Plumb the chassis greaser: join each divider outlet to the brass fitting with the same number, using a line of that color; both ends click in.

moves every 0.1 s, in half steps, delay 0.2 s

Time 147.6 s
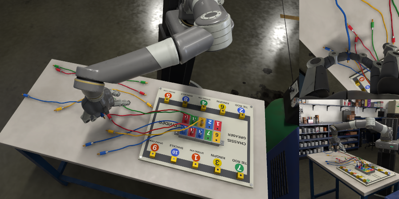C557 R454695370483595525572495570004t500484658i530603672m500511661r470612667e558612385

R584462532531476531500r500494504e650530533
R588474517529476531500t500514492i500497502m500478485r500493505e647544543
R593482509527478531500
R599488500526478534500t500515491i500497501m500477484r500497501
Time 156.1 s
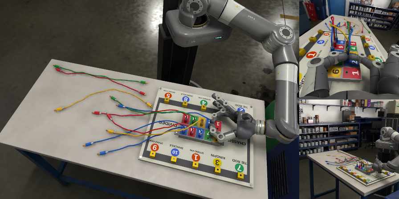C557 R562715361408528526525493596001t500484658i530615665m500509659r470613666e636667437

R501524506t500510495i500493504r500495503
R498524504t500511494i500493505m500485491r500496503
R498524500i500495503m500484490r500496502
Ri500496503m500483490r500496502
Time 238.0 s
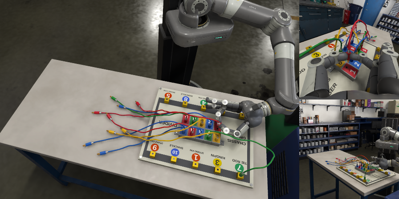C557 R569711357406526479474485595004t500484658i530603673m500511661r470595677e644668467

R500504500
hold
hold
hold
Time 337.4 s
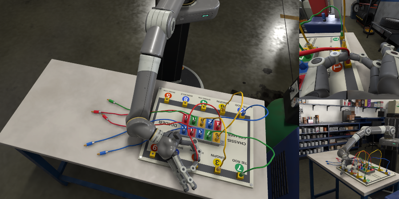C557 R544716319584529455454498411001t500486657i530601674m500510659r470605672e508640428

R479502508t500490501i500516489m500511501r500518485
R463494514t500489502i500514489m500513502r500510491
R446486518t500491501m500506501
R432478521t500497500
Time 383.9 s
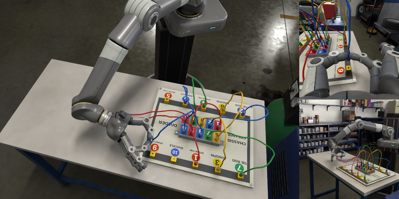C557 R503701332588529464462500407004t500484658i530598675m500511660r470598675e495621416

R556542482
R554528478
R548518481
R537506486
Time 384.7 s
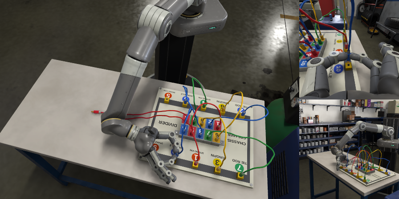C557 R524713325588529464462500407004t500484658i530595676m500511660r470595676e503625410

hold
hold
R500500500
hold
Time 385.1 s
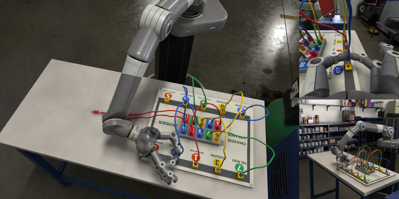C557 R525713325588529464462500408004t500484658i530595676m500511660r470595676e503625410

hold
hold
hold
hold
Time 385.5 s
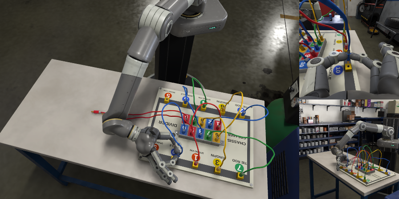C557 R525713325588529464462500408004t500484658i530595676m500511660r470595676e503625410

hold
hold
hold
hold
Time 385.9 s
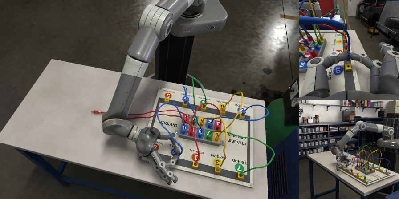C557 R525713325588529464462500408004t500484658i530595676m500511660r470595676e503625410

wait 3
Rt500515491m500474481
hold
hold
R498508500
R496518498
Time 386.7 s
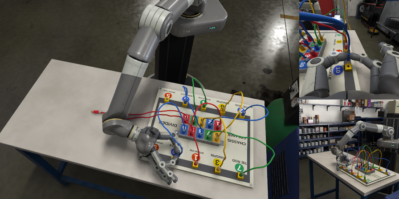C557 R525713325588529464462500408004t500484658i530595676m500511660r470595676e503625410

R496518498
R498514500
R498512502
R498510502
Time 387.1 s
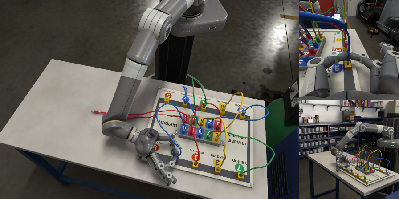C557 R524716324588529464462500407004t500484658i530595676m500511660r470595676e502629410

R496506502
R494504503
R490504505
R488506505
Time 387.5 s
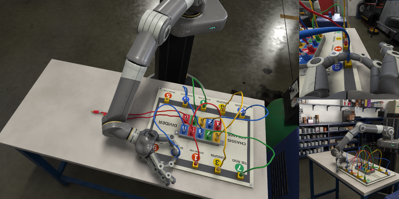C557 R523718325589529464462500407004t500484658i530595676m500511660r470595676e502630410

R488508505
R488510505
hold
R494506505
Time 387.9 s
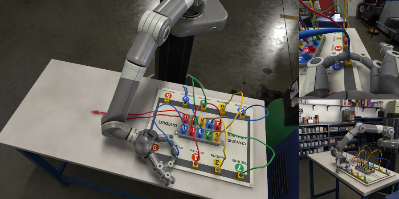C557 R522718325589529464462500407004t500484659i530595676m500511661r470595676e501631410

hold
R494504503
hold
hold
hold
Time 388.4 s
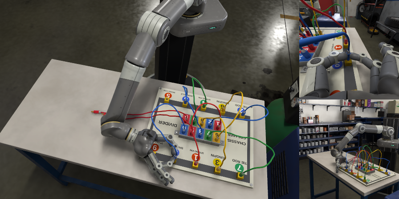C557 R522719325589528464462500408004t500484659i530595676m500511661r470595676e501631410

hold
R496502502t500514491m500477483
R498502500t500506497m500489494
R498500500t500499500m500501500
Rt500498500m500502500
Rt500497500m500503500
R500498500t500495500m500504500
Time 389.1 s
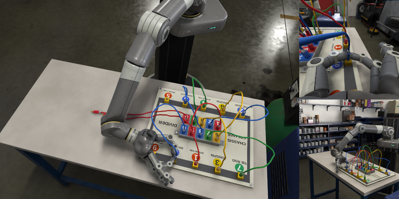C557 R522719325588529464462500408006t500482659i530595676m500512661r470595676e501631410

R502494500i500512494m500505500r500512494
R504490500t500498499i500520489m500504499r500517491
R502486500i500520488m500502499r500517490
R502484500t500507499i500520485m500494499r500521485
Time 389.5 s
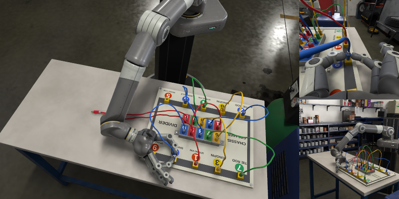C557 R522718325588529463462500408014t500479659i530600674m500516661r470600674e501630410

R502486500m500495500
R502490500m500495500
R502494500t500504500m500495500
Rt500499500m500499500
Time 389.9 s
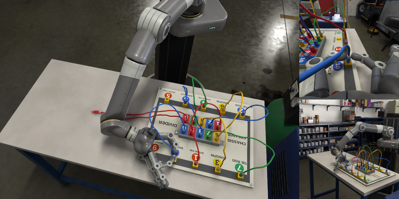C557 R522715325588529463462500408006t500483658i530623658m500513660r470623658e501627411

Rt500504497i500498503m500490495r500498501
R500502500t500510494i500495504m500482489r500495505
R500508500t500514491i500493506m500477484r500492506
R498514500t500514492i500492506m500478485r500492506
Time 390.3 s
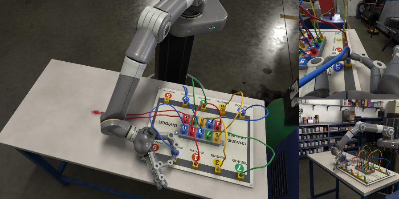C557 R523715325588529464462500408002t500485657i530623658m500510660r470622659e501627411

R498518500t500515491i500492506m500476483r500492506
R500524502i500492506m500476484r500492505
R500530502i500492505r500492505
R498534502i500492505r500492505
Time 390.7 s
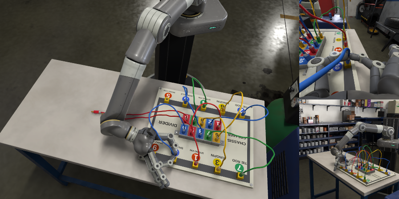C557 R522715325589529463462500408001t500486656i530614665m500510659r470614665e501629410

R498532502i500492505r500492505
R496524500i500492505r500492505
R498524502i500492505r500492504
R498524504i500491504r500492504e504510498
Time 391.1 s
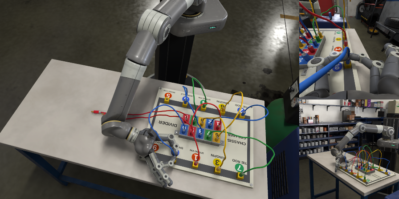C557 R523717324588529463462500408001t500486656i530604672m500509659r470603672e501630410

R499524506
hold
hold
R496522502
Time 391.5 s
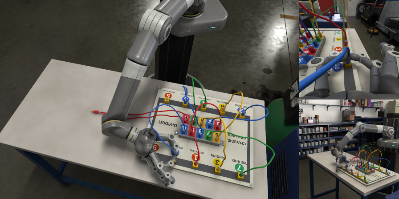C557 R523717325588529463462500408000t500486656i530595676m500510659r470596676e502629410

R496520500
R496522498
R496526498
R496526500
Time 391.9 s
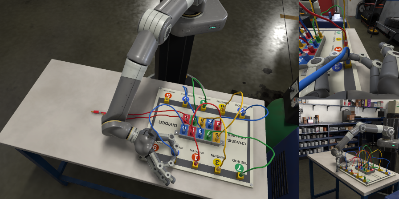C557 R523717324588529463462500408000t500486656i530595676m500509659r470596676e502630410

R496526502
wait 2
R496524502t500513493i500503499m500479486r500502499
R496522502t500504497i500514493m500492494r500513493
R494516503t500494501i500519490m500507500r500521488
R490510505t500491502i500522486m500512501r500518489
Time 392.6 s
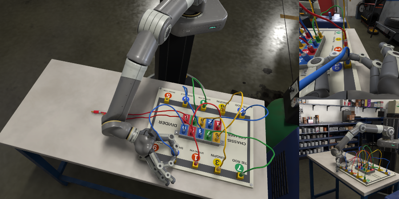C557 R523717324588529463462500408001t500485656i530599674m500509659r470599674e502630410

R477504508t500490503i500518487m500513502r500516489
R463488510t500492502i500512490r500512491
R447484516t500497500m500503500
R435484517
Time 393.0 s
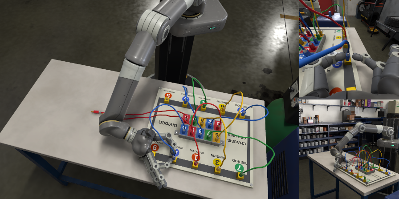C557 R518717326588529464462500408022t500476658i530622659m500522660r470621660e500630411

R425482518500500502500t500501500i500501499m500499500
R419478518500500504500t500501500
R414472521503500506500
R410470521503500506500
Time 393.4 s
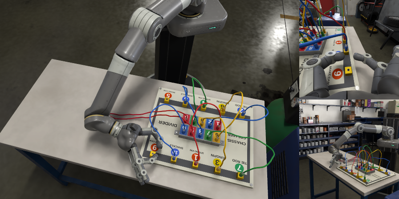C557 R500712330588532464462500408022t500476658i530625657m500522660r470625657e492631415

R412470519503500506500
R419474518503500506500
R441480514503500506500
R465488510
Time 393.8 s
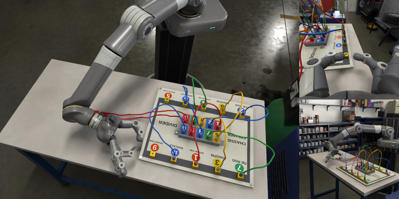C557 R481705335586537464462500408022t500476658i530625657m500522660r470625657e485634421

R482494504
hold
hold
hold
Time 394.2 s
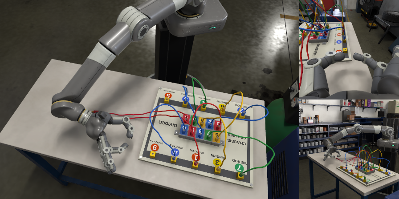C557 R478704336586537464462500408022t500476658i530625657m500522660r470625657e482636422

hold
R493500509
R482496520e498494504
R468492536500500504500
R457490547503502508500
